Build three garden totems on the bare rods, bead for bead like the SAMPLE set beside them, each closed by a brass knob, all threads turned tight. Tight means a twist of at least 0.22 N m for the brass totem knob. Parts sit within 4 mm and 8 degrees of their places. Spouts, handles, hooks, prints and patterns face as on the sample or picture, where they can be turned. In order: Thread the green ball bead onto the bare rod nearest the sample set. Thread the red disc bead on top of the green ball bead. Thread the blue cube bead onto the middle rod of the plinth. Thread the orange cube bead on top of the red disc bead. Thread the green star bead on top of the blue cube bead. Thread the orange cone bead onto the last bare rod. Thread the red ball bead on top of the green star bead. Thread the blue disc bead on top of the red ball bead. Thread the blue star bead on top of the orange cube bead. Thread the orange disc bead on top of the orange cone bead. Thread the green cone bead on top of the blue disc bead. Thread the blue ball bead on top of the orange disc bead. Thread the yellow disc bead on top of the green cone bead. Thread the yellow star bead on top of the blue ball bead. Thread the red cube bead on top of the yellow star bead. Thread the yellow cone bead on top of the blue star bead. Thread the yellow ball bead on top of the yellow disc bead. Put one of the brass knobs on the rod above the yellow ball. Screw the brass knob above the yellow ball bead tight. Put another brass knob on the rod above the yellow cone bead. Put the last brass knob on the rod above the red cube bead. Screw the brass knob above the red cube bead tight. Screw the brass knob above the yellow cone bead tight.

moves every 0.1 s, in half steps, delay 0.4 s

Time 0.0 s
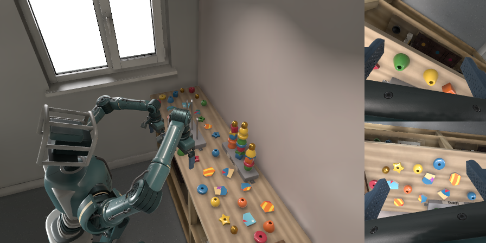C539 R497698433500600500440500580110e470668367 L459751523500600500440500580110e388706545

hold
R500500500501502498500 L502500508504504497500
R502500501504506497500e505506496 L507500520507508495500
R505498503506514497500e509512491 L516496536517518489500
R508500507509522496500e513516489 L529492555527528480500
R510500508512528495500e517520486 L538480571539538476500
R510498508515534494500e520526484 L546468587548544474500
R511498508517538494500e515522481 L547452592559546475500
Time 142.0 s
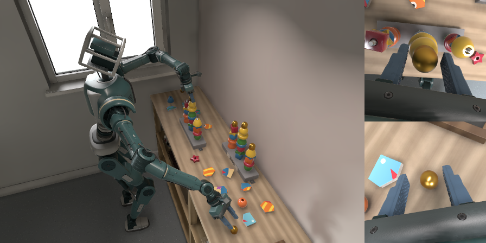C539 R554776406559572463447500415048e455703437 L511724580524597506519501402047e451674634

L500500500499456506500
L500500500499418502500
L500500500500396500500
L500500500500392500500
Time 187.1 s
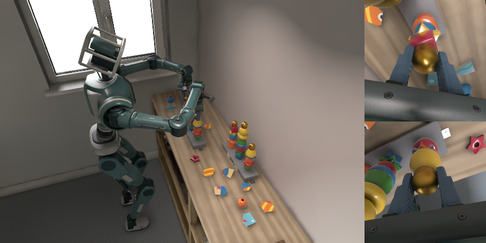C539 R518740555500600500504500400032e492697485 L501742603499600501411499545033e446695652

R498502499500616500500 L502500501500618500500
R500502500500616500500 L502500501500618500500
R500502500500610500500 L502500501500612500500
R500500500500572500500 L502500501500572500500
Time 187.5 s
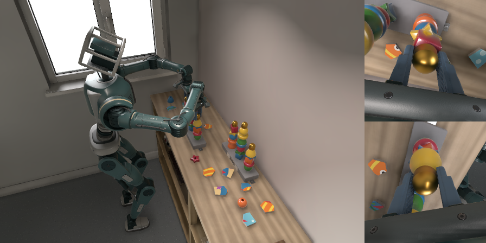C539 R518740555500600500436500423032e492698485 L502742603499600501463499593033e446695652

L502500501500530500500
hold
R500500500500500500500
hold
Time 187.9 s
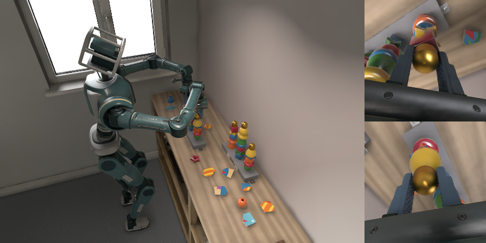C539 R518740555500600499400500502032e492699486 L502742603499600501550500587033e446695652

R500500500500498500510 L502500501500498500510
R500498500500494500509 L502498501500492500509
R500496500500482500500 L502496501500480500500
R500496500500444500500 L500496500500446500500
R500498500500408500500 L498498499500410500500
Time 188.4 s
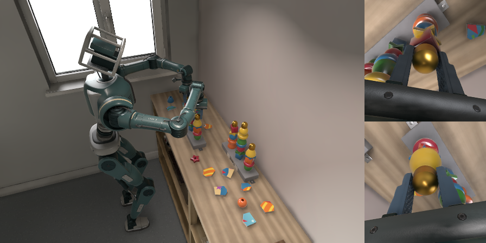C539 R518740555500600499400500507032e492699486 L502742603499600501554500584033e446695652

R500500500500390500500 L498500499500390500500
R500500500500386500500 L500500500500384500500
R500500500500384500500 L500500500500384500500
R500500500500384500500 L500500500500384500500
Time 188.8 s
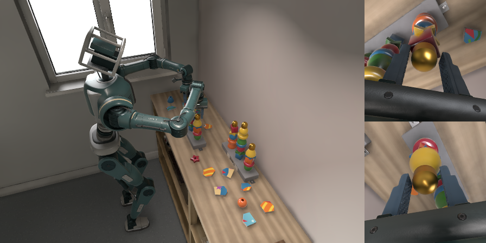C539 R518740555500600499401500488041e492699486 L502742603499600501538500593043e446694652

R500500500500384500500 L500500500500384500500
R500500500500384500500 L500500500500384500500
R500500500500384500500 L500500500500386500500
R500500500500386500500 L500500500500386500500
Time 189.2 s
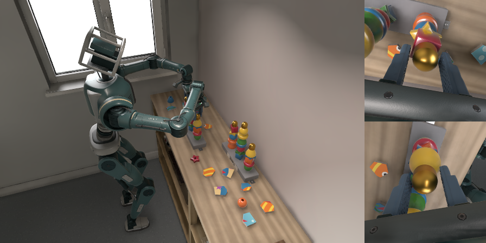C539 R517740555500600499439500420041e492698486 L502741603499600501459499591042e446694652

R500500500500386500500 L500500500500384500500
R500500500500384500500 L500500500498384499500
R500500500500384500500 L500500500498384499500
R500500500502384501500 L500500500500384500500
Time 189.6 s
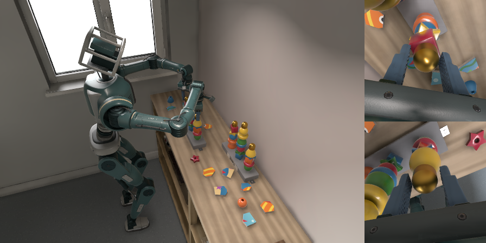C539 R517740555500600499518499402041e492698486 L502741603499600501405499532042e447695652

R500500500502384501500 L500500500500384500500
R500500500500384500500 L500500500500386500500
R500500500500386500500 L500500500500386500500
R499500502500386500500 L500500500500384500500
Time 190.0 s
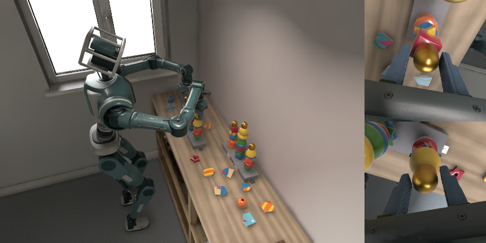C539 R517740555500600499584499446041e492698486 L502741603499600500412499452042e446695652

R500500500500384500500 L500500500500384500500
R500500500500384500500e500494500 L500500500500384500500
R500500500500384500500 L500500500500386500500
R500500500500386500500 L500502500500386500500
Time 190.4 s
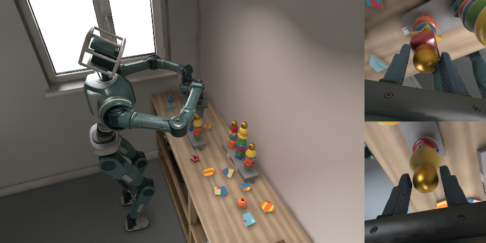C539 R517739555500600499597500526041e492698485 L502741603499600500476500403042e446695652

R500502500500384500500 L500502500500384500500
R500500500500384500500 L500500500500384500500
R500500500500384500500 L500500500500384500500
R500500500500386500500 L500500500500384500500
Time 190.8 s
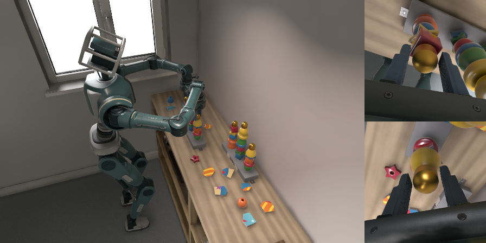C539 R517739555500600499546501589041e492697485 L502741603499600500555501417042e446695652

R500500500500386500500 L500500500500384500500
R500500500500394500486 L500500500500394500485
R500502500500436500500 L500502500500438500500
R500504500500490500500 L500502500500492500500
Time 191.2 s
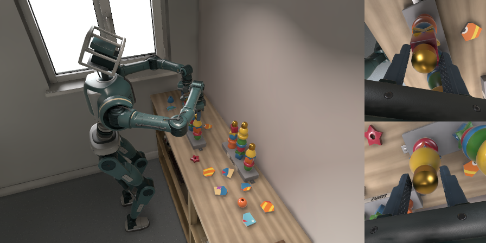C539 R517740555500600499476501597041e492697485 L502742603500600501597501474042e446696652

R500504500500550500500 L502504501500550500500
R500504500500592500500 L502504501500592500500
R500504500500614500500 L502504501500614500500
R500504500500618500500 L502504501500618500500
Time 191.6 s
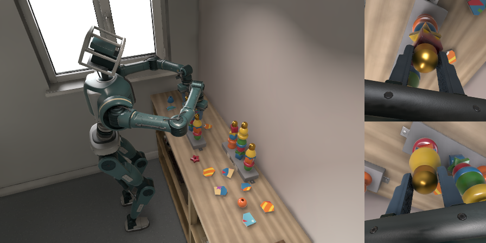C539 R518740555501600500414501552033e492697485 L501742603499600501587500550033e447697652

R500504500500618500500e500498500 L502504501500618500500
R500504500500618500500 L502504501500618500500
R500504500500618500500 L502504501500618500500
R500504500500616500500 L502504501500618500500
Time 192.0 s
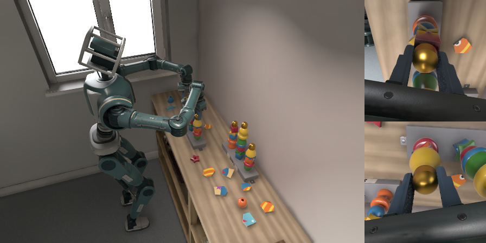C539 R517740555501600499443501582032e492697485 L501742603499600501599501510032e446696652

R501504498502616501500 L502504501500618500500
R501504498502618501500 L502504501500616500500
R501504498500618500500 L502504501500616500500
R501504498500616500500e499500497 L502504501500618500500
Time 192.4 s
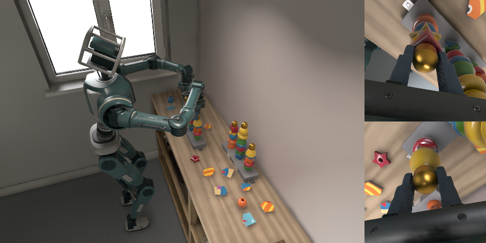C539 R517740555501600499533501595032e492697486 L501742603499600501567501426032e446695652

R501504498500616500500 L502504501500618500500
R499504497500618500500 L502504501500618500500
R499504497500618500500 L502504501500618500500
R499504497500616500500 L502504501500618500500
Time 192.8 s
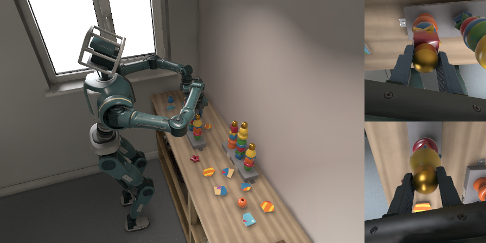C539 R518740555500600499592500540032e492698486 L501742603499600500491500400032e446695652

R499504497500616500500 L502504501500618500500
R498504499500616500500e500498496 L502504501500618500500
R498504499500616500500 L502504501500618500500
R498504499500616500500 L502504501500616500500
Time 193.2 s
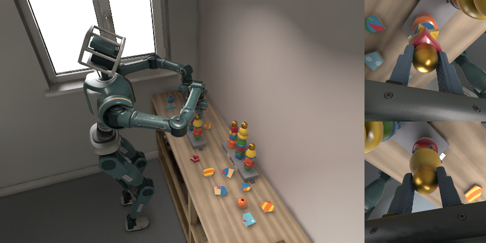C539 R518740555500600500591500459032e492698486 L501742603499600500421499439032e446694652

R498504499500616500500 L502504501500616500500
R498504499500618500500 L502504501500618500500
R498504499500618500500 L502504501500618500500
R498504499500616500500 L502504501500618500500
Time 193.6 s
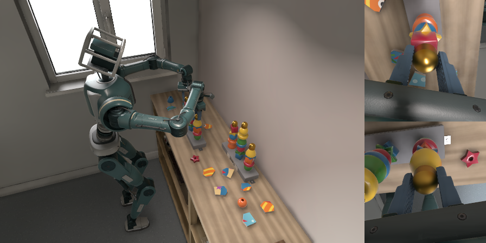C539 R518740555501600500532500405032e492698485 L501742603499600501402499518032e446695652

R498504499500616500500 L502504501500618500500
R497504501500616500500 L502504501500618500500
R497504501500616500500 L502504501500618500500
R499504502500608500500 L502502501500610500500
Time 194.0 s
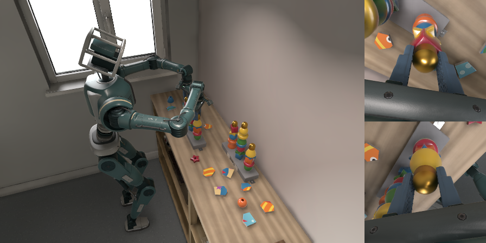C539 R518740555501600499451500413032e492698486 L501742603499600501446499584032e446695652

R499504502500570500500 L502502501500572500500
R500504500500530500500
hold
hold
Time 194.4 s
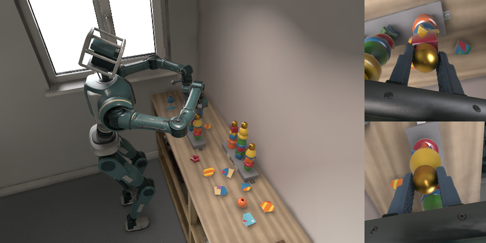C539 R518740555501600499406500466032e492699486 L501742603499600501516499599032e446695652

R500500500500492500510 L502500501500494500510
R500498500500480500509 L502498501500480500509
R500498500500444500500 L502498501500444500500
R500498500500408500500 L500498500500408500500
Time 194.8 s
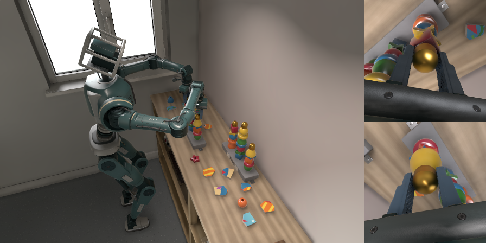C539 R518740555500600499400500508032e492699486 L501742603499600501554500584032e446695652

R500500500500388500500 L500498500500390500500
R500500500502386501500 L500500500500386500500
R500500500502384501500 L500500500500384500500
R500500500500384500500 L500500500500384500500
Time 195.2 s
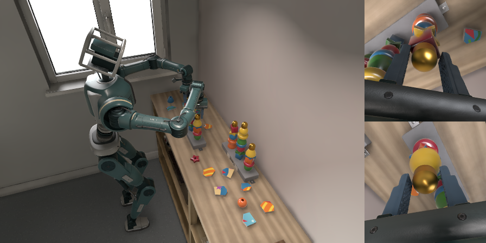C539 R518740555500600499401500489041e492699486 L502742603499600501538500592041e446695652

R500500500500384500500 L500500500500386500500
R500500500500384500500 L500502500500386500500
R500500500500384500500 L500502500500384500500
R500500500501386498500 L500500500500384500500
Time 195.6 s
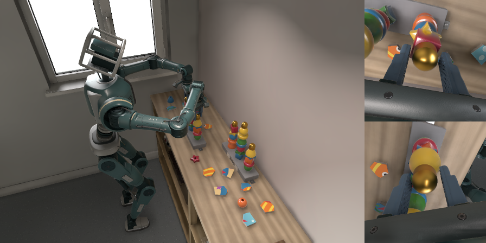C539 R517740555500600500431500428041e492699486 L502742603499600501470499595041e447695652

R500500500500386500500 L500500500500384500500
R500500500500384500500 L500500500500384500500
R499500502500384500500 L500500500501384498500
R500500500500384500500 L500500500501386498500
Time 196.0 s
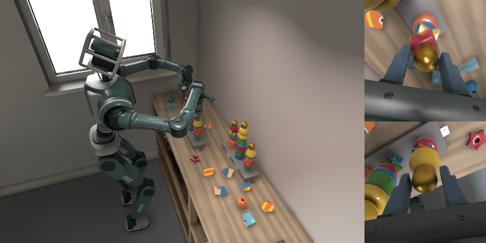C539 R517740555500600500507500400041e492699486 L502742603499600501410498543041e447695652

R500500500500384500500 L500500500500386500500
R500500500500384500500 L500500500500384500500
R500500500500384500500 L500500500500384500500
R500500500500384500500 L501500498500386500500
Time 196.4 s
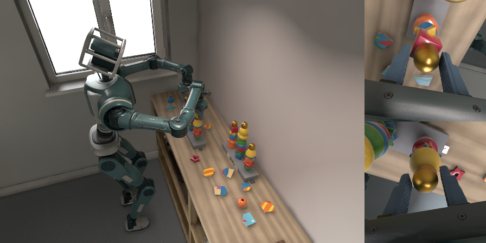C539 R517740555500600500578500438041e492699486 L502742603499600501408499462041e446695652

R500500500500384500500 L500500500500384500500
R500500500500386500500 L500500500500384500500
R500500500500386500500 L500500500500384500500
R500500500500384500500 L500500500500386500500
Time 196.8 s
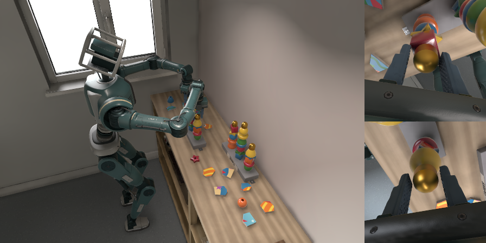C539 R517740555500600499597500526041e492699486 L502742603499600501475501403041e446695652

R500500500500384500500 L500500500500386500500
R500500500500384500500 L500500500500384500500
R500500500500384500500 L500500500500384500500
R500500500500384500500 L500500500500384500500
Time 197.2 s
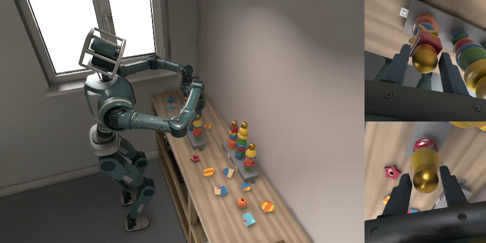C539 R517740555500600499547500588041e492698486 L502742603499600501555501416041e447696652

R500500500500384500500 L500500500500384500500
R500500500498394499486 L500500500500394500485
R502502501498438499500 L500502500500438500500
R500504500500492500500 L500504500500492500500
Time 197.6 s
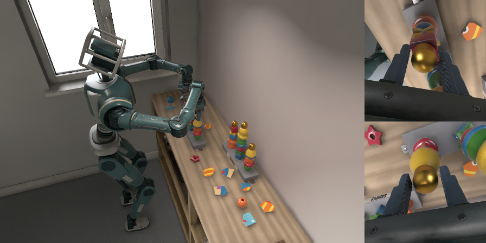C539 R517740555500600500466501594041e492698485 L502742603499600501599501483041e447696652

R500504500502550501500e501494498 L502504501500550500500
R500504500500592500500 L502504501500592500500
R500504500502612501500 L502504501500612500500
R500504500502618501500 L502504501500618500500
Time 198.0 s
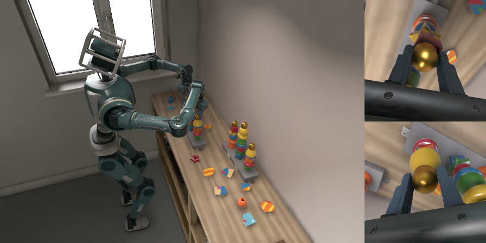C539 R517740555501600499414501551033e492698486 L501742603499600501587501549033e447696652

R500504500502618501500 L504504502500618500500
R500504500502618501500 L504504502500618500500
R500504500502618501500 L504504502500618500500
R500504500502618501500 L504504502500618500500
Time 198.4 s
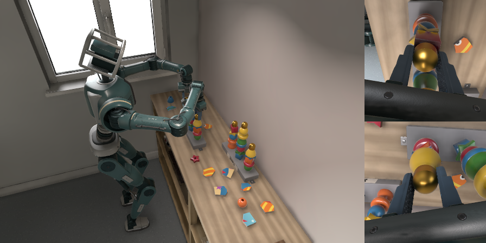C539 R517740555501600499451501587032e492697486 L501742603499600501600501499032e447697652

R501504498500618500500 L504504502500618500500
R501504498501618498500 L504504502500618500500
R501504498501618498500 L504504502500618500500
R501504498501618498500 L504504502500618500500
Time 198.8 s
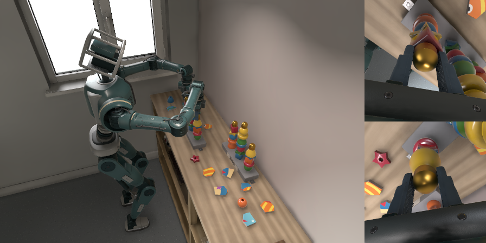C539 R517740555500600499532501595032e492698486 L501742603499600501567501426032e447696652

R501504498501618498500 L504504502500618500500
R499504497501618498500 L504504502500618500500
R499504497501618498500 L502504501500618500500
R499504497501618498500 L503504499500618500500
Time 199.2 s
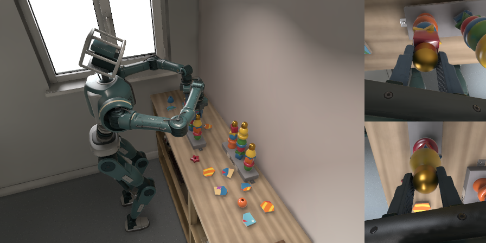C539 R517740555500600499591501541032e492698486 L501742603499600501490501400032e447696652

R499504497500618500500 L503504499500618500500
R499504497498618499500 L503504499500618500500
R498504499498618499500 L502504501500618500500
R498504499498618499500 L502504501500618500500
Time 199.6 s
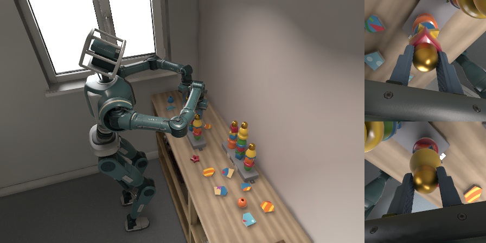C539 R518740555500600500592500461032e492699486 L501742603499600501420500440032e446696652

R498504499498618499500 L502504501500618500500
R498504499500618500500e499496497 L503504499500618500500
R498504499500618500500 L503504499500618500500
R498504499500618500500 L502504501500618500500
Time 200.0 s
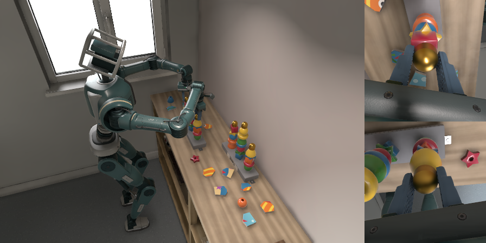C539 R518740555500600500533500406032e492700486 L501742603499600501402499518032e446696652

R498504499500618500500 L502504501500618500500
R497504501500616500500 L502504501500618500500
R497504501500616500500 L502504501500618500500
R499504502500610500500 L502504501500610500500
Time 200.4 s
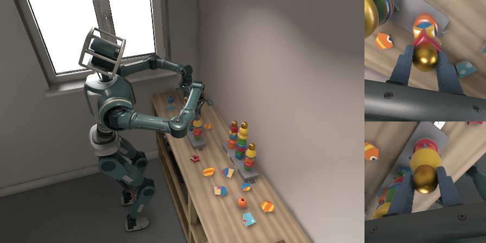C539 R518740555501600500462500408032e492699485 L502742603499600501438499579032e446695652

R499504502500572500500 L502504501500572500500
R500504500500530500500 L502504501500530500500
hold
hold
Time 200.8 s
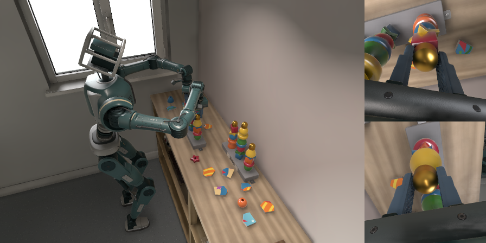C539 R518740555501600500406501465032e492700486 L502742603499600501516500599032e446695652

R499502502500496500510 L502502501500496500510
R499498502500482500509 L502498501500482500509
R500498500500444500500 L502498501500444500500
R501498498500408500500 L500498500500408500500
